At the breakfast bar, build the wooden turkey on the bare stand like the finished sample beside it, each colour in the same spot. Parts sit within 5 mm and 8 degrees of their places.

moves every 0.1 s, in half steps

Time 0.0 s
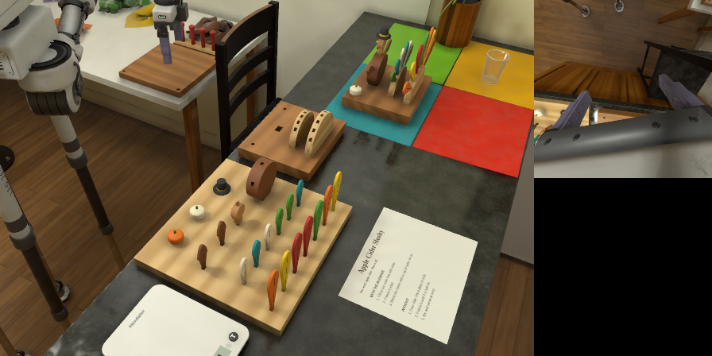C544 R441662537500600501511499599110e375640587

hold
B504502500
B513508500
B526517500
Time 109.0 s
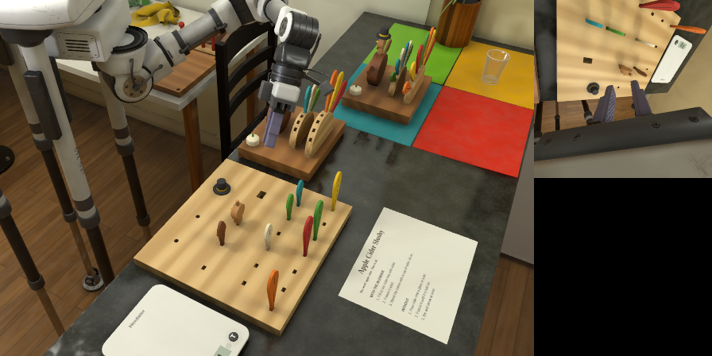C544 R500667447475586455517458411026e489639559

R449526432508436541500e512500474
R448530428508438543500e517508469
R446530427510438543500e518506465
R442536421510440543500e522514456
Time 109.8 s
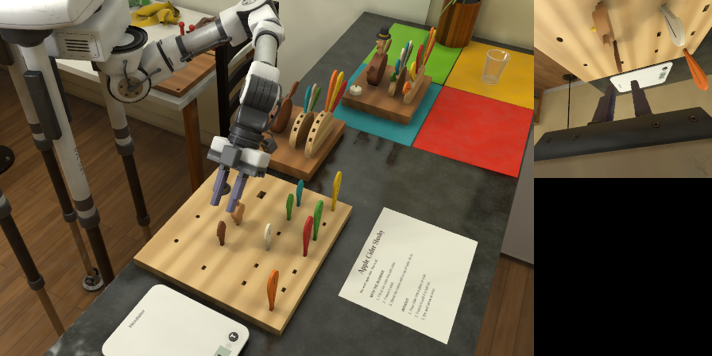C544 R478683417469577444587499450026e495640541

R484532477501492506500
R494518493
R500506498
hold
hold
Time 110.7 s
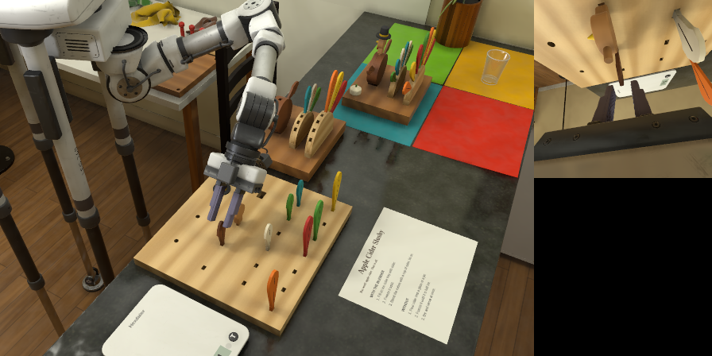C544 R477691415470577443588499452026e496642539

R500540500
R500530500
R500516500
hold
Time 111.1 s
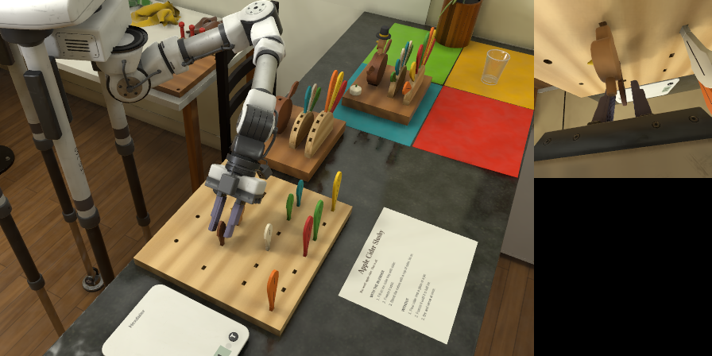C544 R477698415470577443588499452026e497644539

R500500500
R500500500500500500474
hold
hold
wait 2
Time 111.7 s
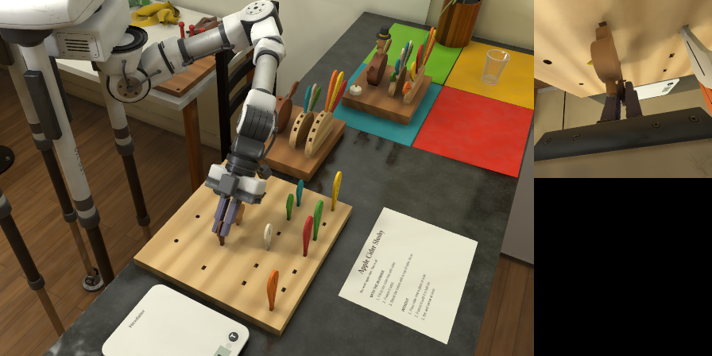C544 R477698415470576443588499452006e497644539

hold
hold
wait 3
R500486500
R499468502502500500500
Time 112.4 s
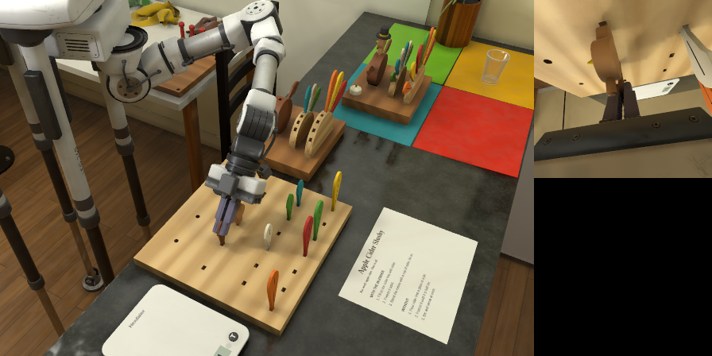C544 R477697415470577443588499452005e497644539

R493450512507500496500
R487442530513500493500
R483442558522500489500e474454522
R482450580529500485500e482478529
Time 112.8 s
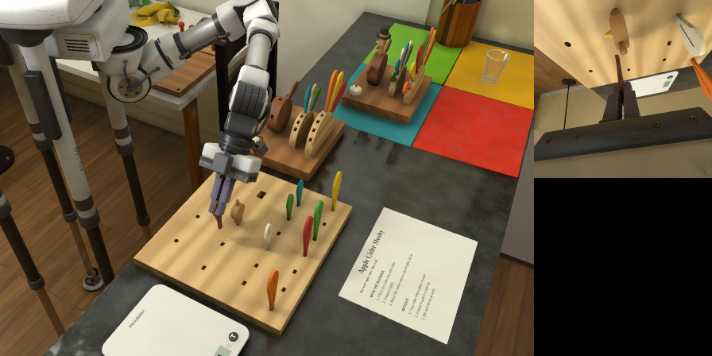C544 R474686422474583450588499452005e493634541

R490464589533500484500e489494525
R500478586535500483500e495500515
R509488580537502483500e501504504
R516492576537502481500e498494499
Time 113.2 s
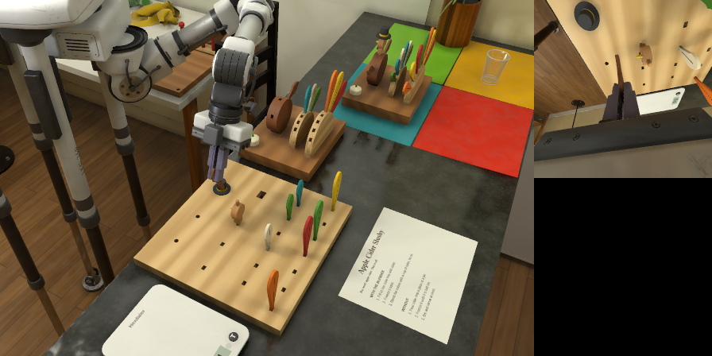C544 R474680439486595472587499452005e491634546

R521496573537500481500e499496496
R527500572537500481500e495490495
R529504571537500481500e489478496
R534504572537500481500
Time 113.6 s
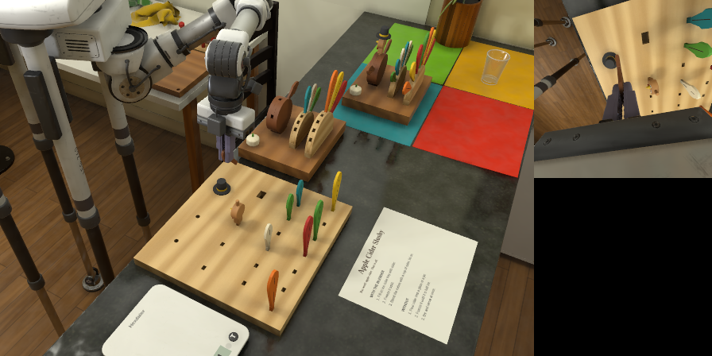C544 R480680454499600497587499451005e490631546

R534506576537500481500
R537506580537500481500e489488507
R541508587537500481500e497506515
R545508594535500483500e492504527
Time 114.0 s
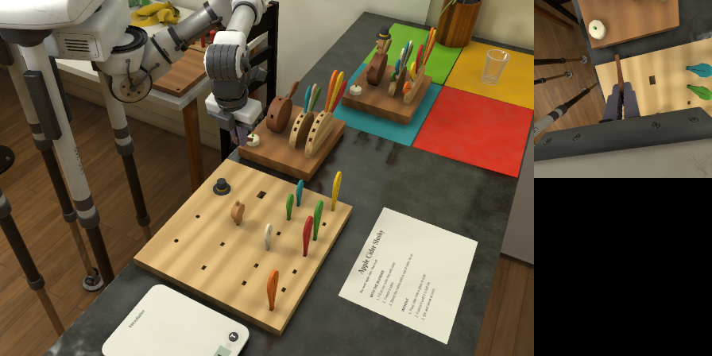C544 R488681471513597522587499451005e487628548

R543510597531500484500e482494537
R538510590523500486500e478494544
R528510565515500492500e483500539
R518508541
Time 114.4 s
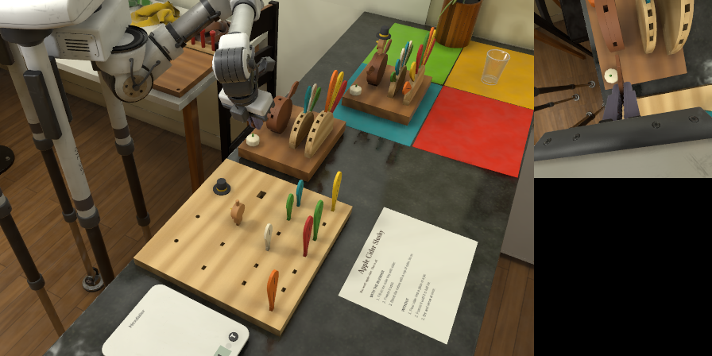C544 R496683489522590538587500451005e484627557

R508506519
hold
hold
hold
R500502500
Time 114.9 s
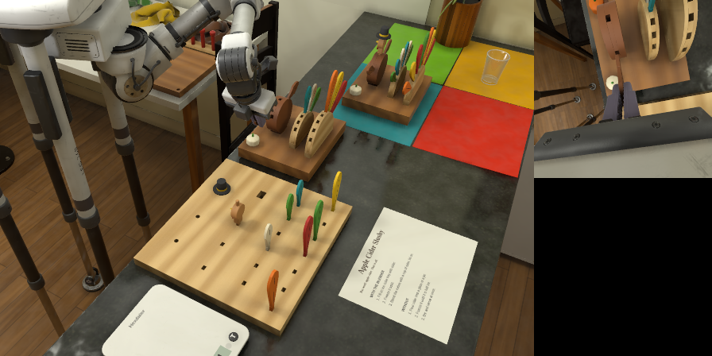C544 R497684491522590539587500451005e483628559

R502504501
R503504503
R503504505
R504504507
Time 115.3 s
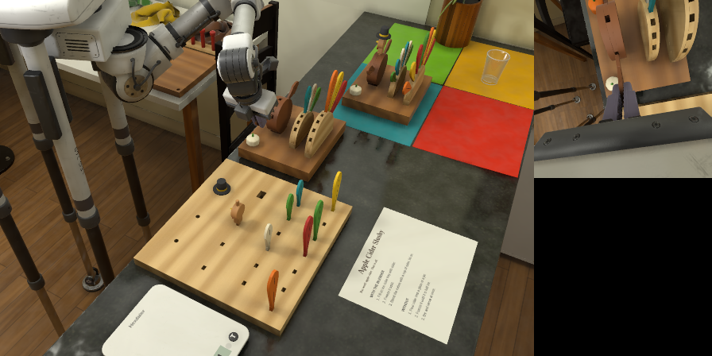C544 R497684492522590539587500451005e483628559

R506504509
R506504509
R504506509
R504506507
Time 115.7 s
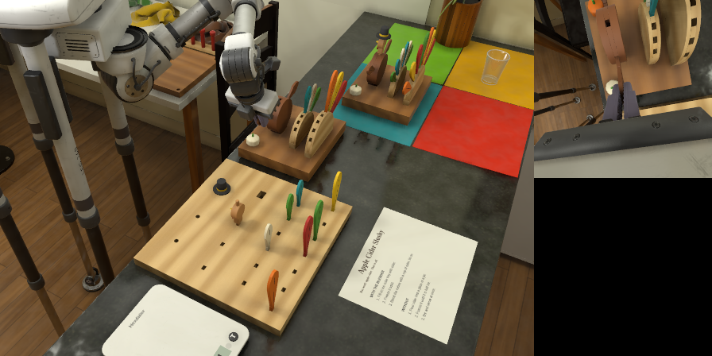C544 R499685493522590539587500451005e482629561

R504504507
R504504509
R504504509
R504504509
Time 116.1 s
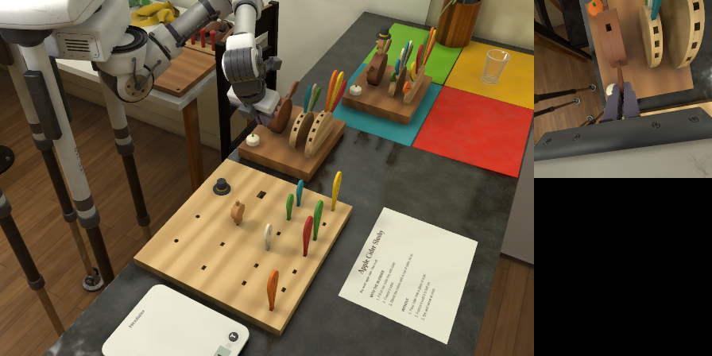C544 R499686495522590539587500451005e482630563

R504504507
R504504507
hold
hold
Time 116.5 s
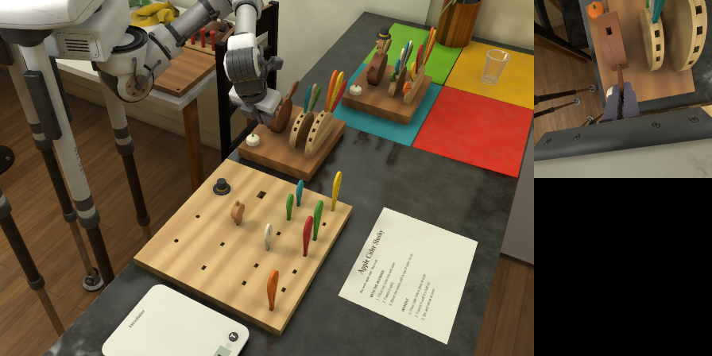C544 R500687496522590539587500451005e481630564

hold
R500500500500500500517
hold
hold
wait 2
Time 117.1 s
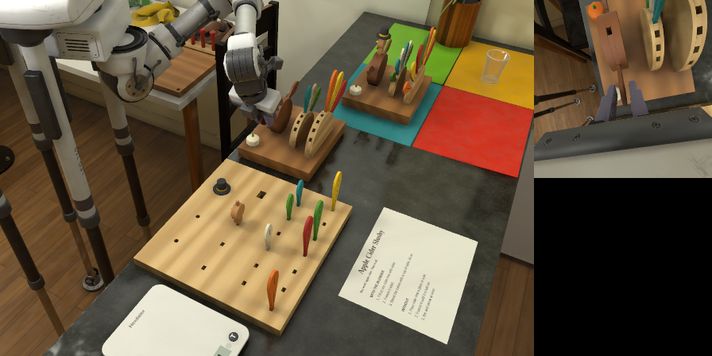C544 R500687496522590539587500451022e481630564

hold
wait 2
R495488487496500501500
R489476472491500504500
R485464446482500510500
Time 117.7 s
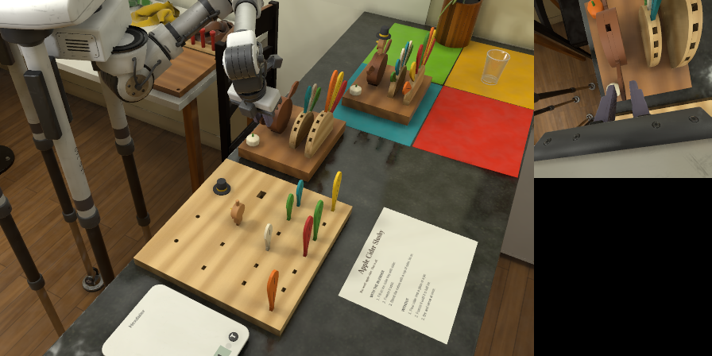C544 R499685494521591536587500451022e482630563

R486460425473500515504e521512476
R494468415467500518500e527524477
R505482417465500518500e528530479
R515492423463500519500e529540483
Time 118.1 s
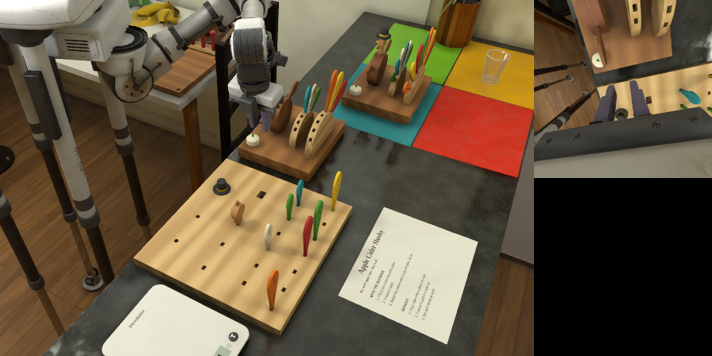C544 R497678477509598516587500451026e487633558

R521496425463500519500e530546487
R526500428463500519500e528550487
R529502430465500517500e527552485
R529502430465500517500
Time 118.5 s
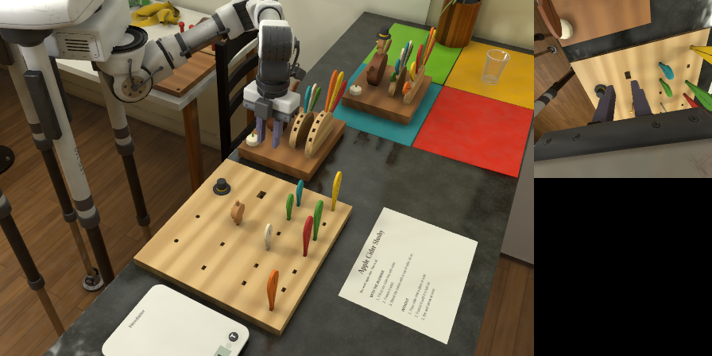C544 R502678462495599490587500451026e493644555

R530502427465500518500
R533504424463500519500
R534508420465500517500
R532520416467498516500
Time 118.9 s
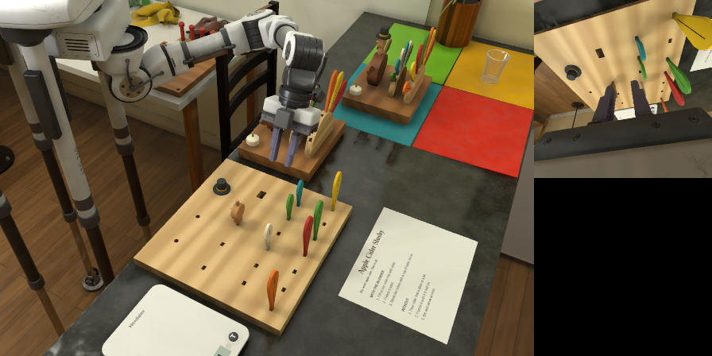C544 R509678446481592466587499451026e498655549

R526530420473500515500
R518532444483500508500
R508528471492500502500
R500516492
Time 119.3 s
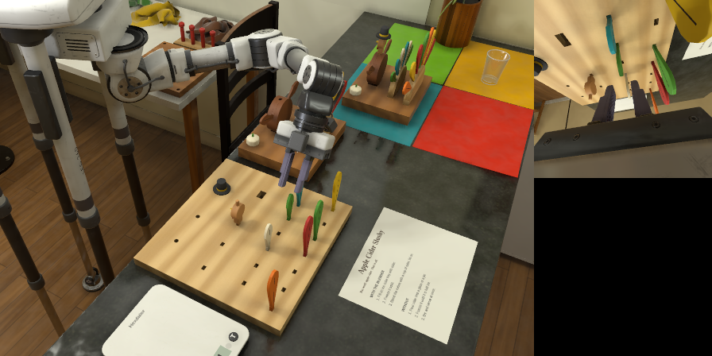C544 R513684434475585454587499451026e501663543

hold
R500502500
hold
R500500500
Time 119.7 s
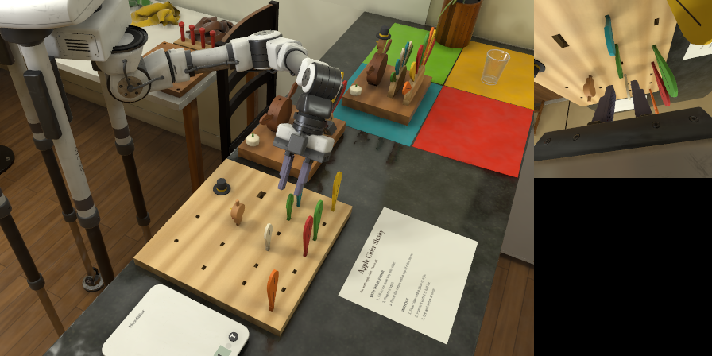C544 R513685434475585454587499451026e501664543

hold
R500506500
R500518502
R500532502e501526504
R500544502500498502500
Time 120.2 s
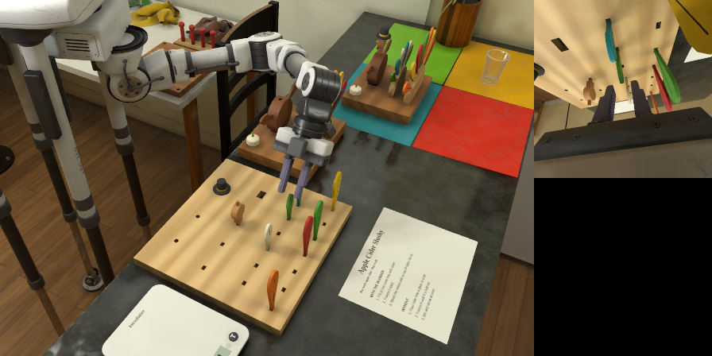C544 R513688434475585454587499451026e501666543

R500544500
R502534500
R500520500
R500510500
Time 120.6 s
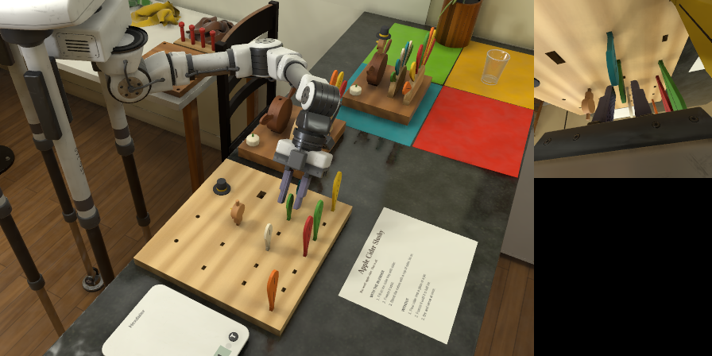C544 R513696434475585454588500452026e501671544

hold
R500500500
R500500500500500500474
hold
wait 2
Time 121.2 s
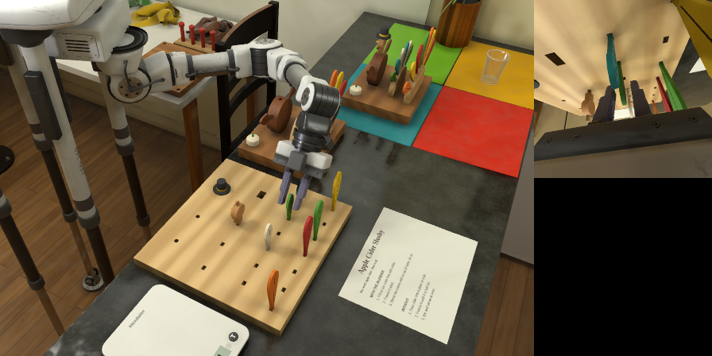C544 R513696434475585454588500452018e501671544

hold
hold
hold
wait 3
R500486500
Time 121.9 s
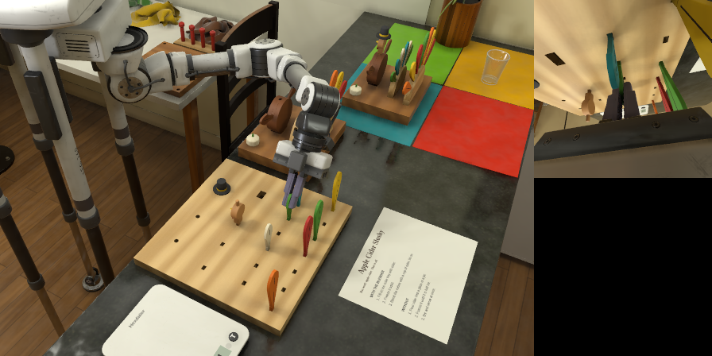C544 R513696434475585454588500452005e501671544

R499470502
R492452510505500497500
R487442524513500493500
R482440543523500486500
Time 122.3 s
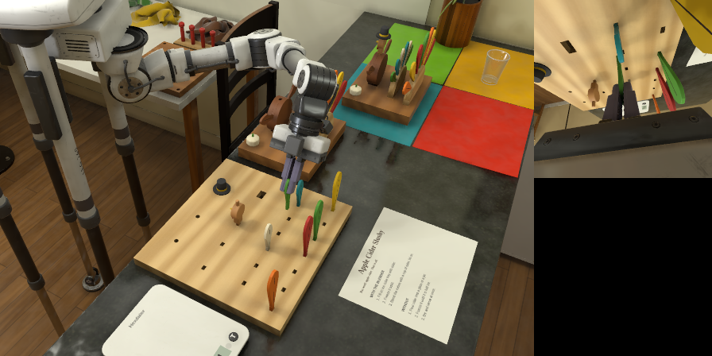C544 R511686437478588459588499452005e500664544

R479450560531502484500
R483464566533502482500
R490474564533500482500
R496482563535500483500e482444504
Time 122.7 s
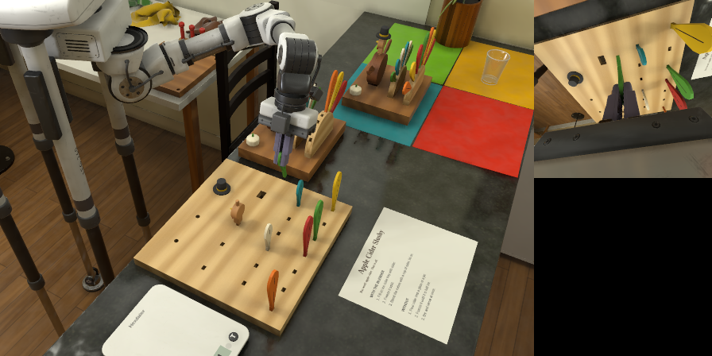C544 R508679451491598480588498452005e496648547

R500488562535500483500e484450500
R503494563535500482500e482454502
R504496567535500482500
R504498571535502482500
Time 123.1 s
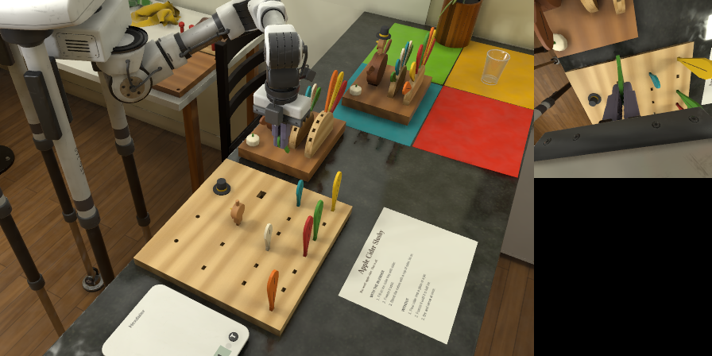C544 R509677464504600505587499451005e493639548

R508502576535502483500
R509514582531500484500
R511520580525500486500
R510522561517500492500
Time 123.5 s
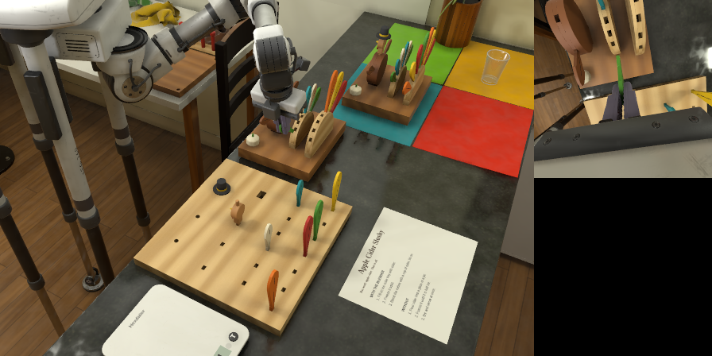C544 R511680481515596525587499451005e488632554

R508518535
R506510515502500500500e502510510
hold
hold
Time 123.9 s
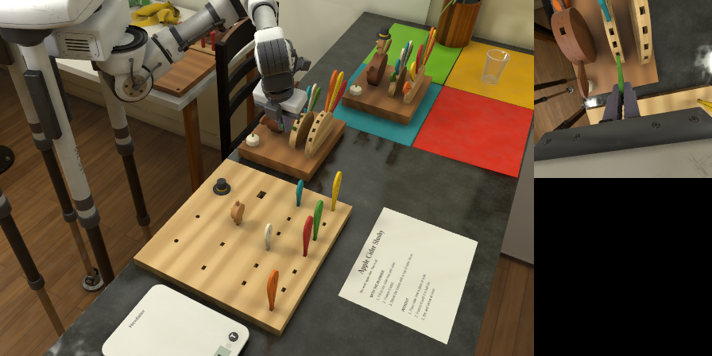C544 R512682484516595527587500451005e487633557

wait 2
R500502500
R500506502
R503508505
R504506507
